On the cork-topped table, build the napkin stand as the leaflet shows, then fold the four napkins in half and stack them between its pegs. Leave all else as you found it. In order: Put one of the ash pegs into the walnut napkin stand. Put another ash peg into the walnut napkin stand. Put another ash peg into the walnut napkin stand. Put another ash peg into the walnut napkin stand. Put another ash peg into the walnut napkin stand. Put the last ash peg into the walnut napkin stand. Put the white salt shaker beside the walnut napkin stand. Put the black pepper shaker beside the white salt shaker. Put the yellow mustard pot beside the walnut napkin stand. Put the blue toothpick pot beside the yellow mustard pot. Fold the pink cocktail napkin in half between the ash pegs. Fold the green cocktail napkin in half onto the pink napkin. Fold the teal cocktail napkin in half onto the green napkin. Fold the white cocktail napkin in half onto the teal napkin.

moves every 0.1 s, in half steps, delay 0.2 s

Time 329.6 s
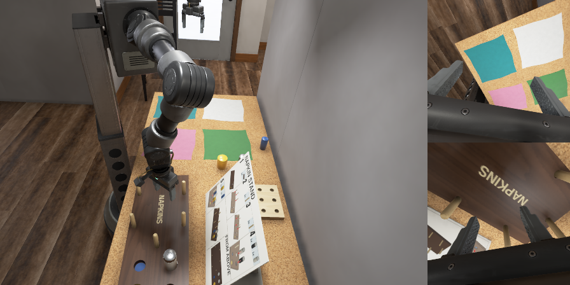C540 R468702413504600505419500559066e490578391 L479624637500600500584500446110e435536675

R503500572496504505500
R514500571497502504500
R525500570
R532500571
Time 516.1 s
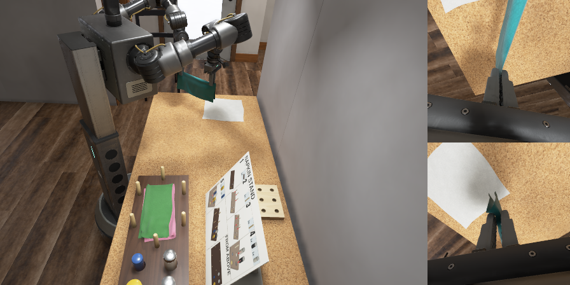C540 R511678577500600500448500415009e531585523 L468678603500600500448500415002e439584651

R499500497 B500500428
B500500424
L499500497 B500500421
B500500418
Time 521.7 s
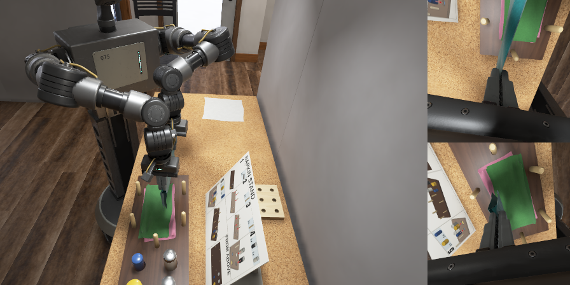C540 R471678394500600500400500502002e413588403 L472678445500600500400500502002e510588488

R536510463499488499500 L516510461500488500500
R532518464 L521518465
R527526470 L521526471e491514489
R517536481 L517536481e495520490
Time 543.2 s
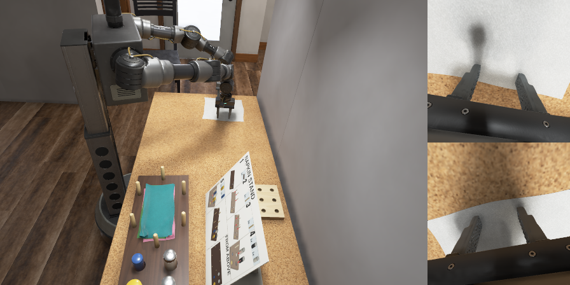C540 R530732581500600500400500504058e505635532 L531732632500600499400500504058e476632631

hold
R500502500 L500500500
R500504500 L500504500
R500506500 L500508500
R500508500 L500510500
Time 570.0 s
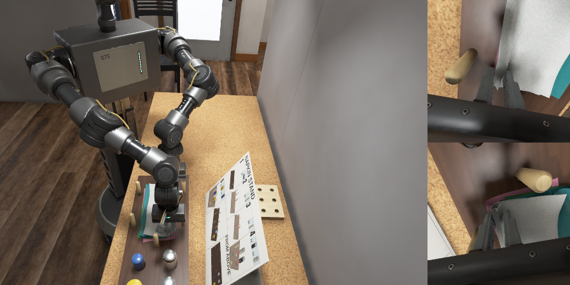C540 R475722384500600500400500493015e424626409 L472722434500600500400500493016e499619477

R506484500 L507484501e504482501
R507478501 L507478501
R507470501 L507472501
R504466501 L504468501
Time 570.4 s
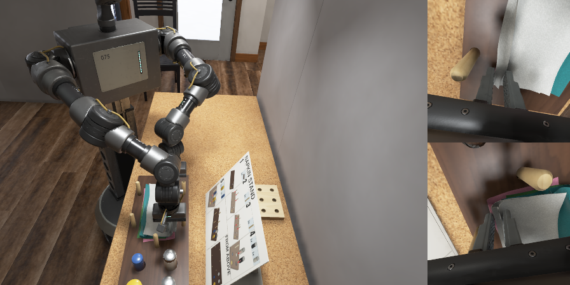C540 R476720384500600500400500493015e425624410 L473720434500600500400500493016e500617478

R500464500 L500464500
R493464499 L493462499
R487464499 L487462499
R484464499 L484464499
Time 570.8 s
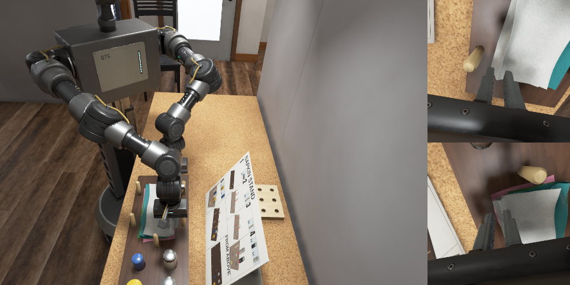C540 R477714384500600500400500493015e424619408 L473714434500600500400500493016e501612478

R483464498 L483466498
R482464499 L483466498
R482464499 L483464498
R482466499 L482464499e491470498
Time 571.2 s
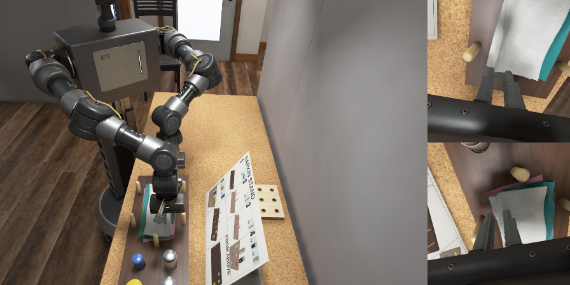C540 R474707383501600500400501493015e419613403 L470707434500600500400500493016e501608478

R483466498 L482466499e493470499
R482466499 L483466498e493474499
R483464498 L482466499e494476500
R484466499 L483466498e489476498
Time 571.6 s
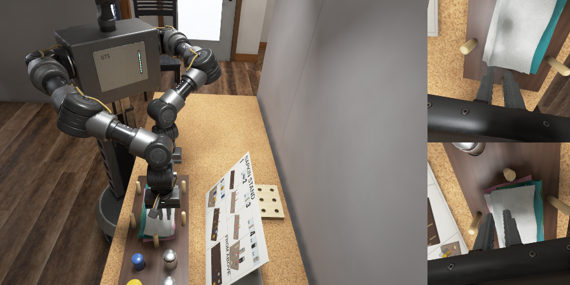C540 R471701383500600500400500493015e415608400 L467700433500600500400500493016e499603478

R484470499 L486470501
R486476501 L487476499
R490480499 L490480499
R496486499 L493488499
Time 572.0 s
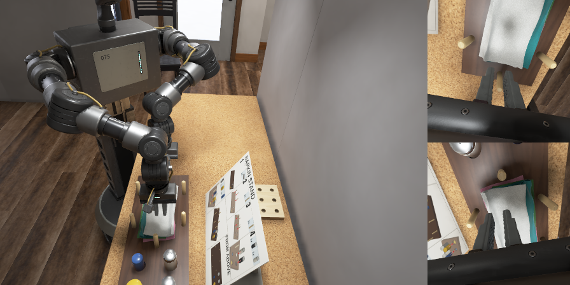C540 R468695383501600500400501493015e412604398 L464695433500600500400500493016e498599478

R497492500 L497492500
R499496501 L499496501
hold
hold
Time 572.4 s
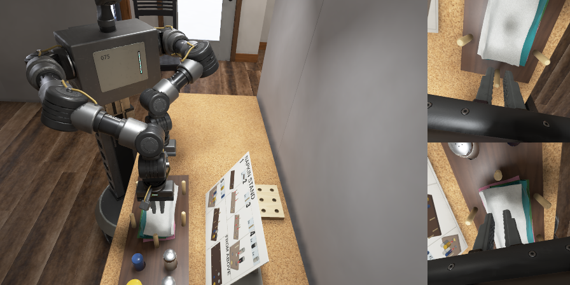C540 R467692383500600500400500493015e410602397 L463692433500600500400500493016e497597478

hold
R499498504500502500540 L502498504500502500540
R498496509500504500540 L503496508500504500540
R495494514500506500540 L508494518500506500540
R493490523500508500540 L510490528500508500540
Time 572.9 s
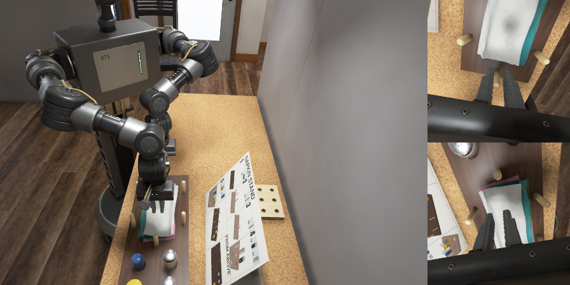C540 R466692384500600500400500493028e410602397 L463692434500600500400500493016e497597478

R492486533500512500540 L513486539500512500540
R491482543500516500540 L516484547500516500540
R488480549500518500534e488482495 L518482554500518500540
R486480554501518501500e489474498 L520480559500518500534
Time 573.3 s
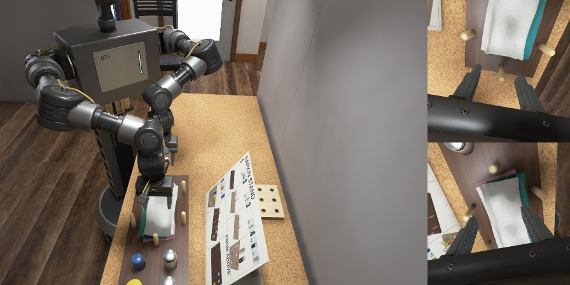C540 R465690388501600500400501500084e407600395 L465690439500600500400500500069e503595482

R486480557501520501500e493468502 L521478560500520500500
R484480559501520501500e493474502 L523480561501520501500
R484478559500520500500e494470503 L524478560501520501500
R484478559500520500500e497472506 L523478558501520501500
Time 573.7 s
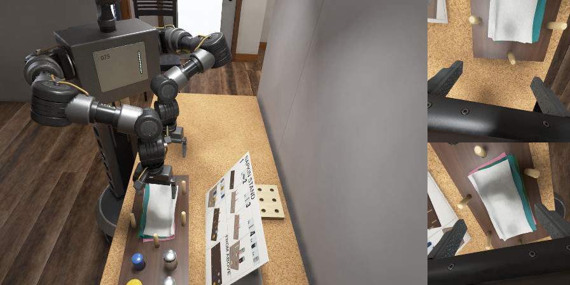C540 R463686399500600500401500513110e405595395 L469686450500600499401500513110e511590488

R486478560500520500500e499472507 L521478557500520500500
R485480562501520501500e500482506 L521480557500520500500
R485478562501520501500e499482504 L522478556501520499500
R485478562501520501500e505478510 L522478556501520499500
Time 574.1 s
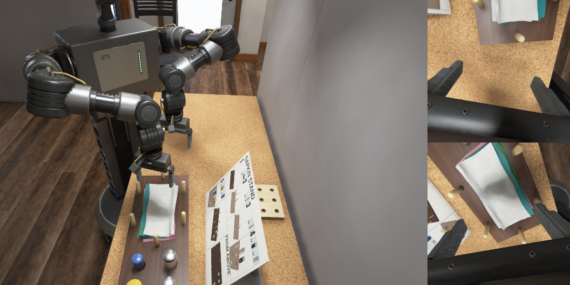C540 R460682410500600500403500526110e405590396 L473682461500600499403500526110e518586496

R486480557500518500500e508470515 L521480551501520501500
R487482553500516500500e508470515 L519482547501518501500
R488486546500514500500 L516486539500514500500
R490488537501512501500 L513488531501510499500
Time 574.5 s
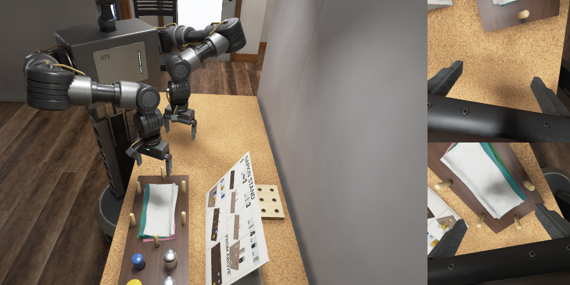C540 R457678421500600500408500538110e406585399 L478678471500600499408500538110e524582504

R494492524 L509492519500508500500
R498494514501504501500 L505494513
R499498507500502500500 L503498506
hold
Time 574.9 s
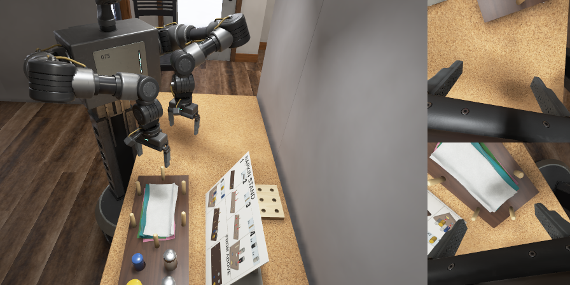C540 R456676428500600500410500544110e407584400 L480676477500600499411500545110e526581509

hold
R499500499
hold
hold
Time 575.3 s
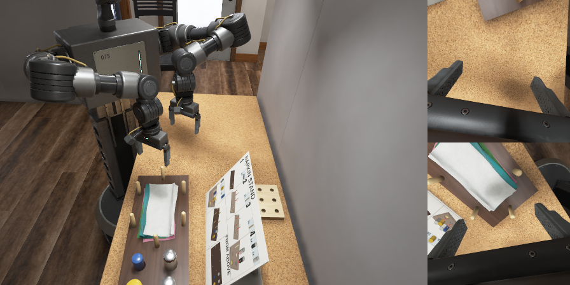C540 R456676429500600500411500545110e407584400 L481676477500600499411500545110e527580509

hold
hold
hold
hold
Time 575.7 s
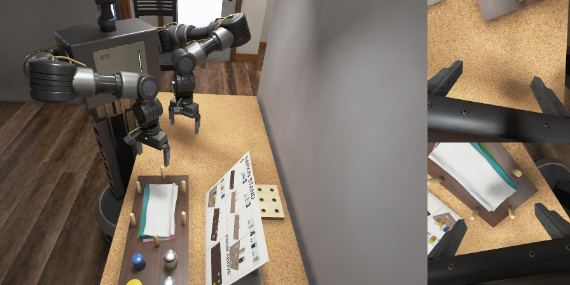C540 R456676428500600500411500545110e407584400 L481676477500600499411500545110e527580509

hold
hold
hold
hold
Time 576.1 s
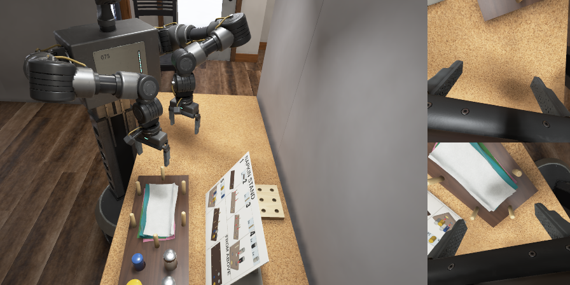C540 R456676428500600500411500545110e407584400 L481676477500600499411500545110e527581509

done
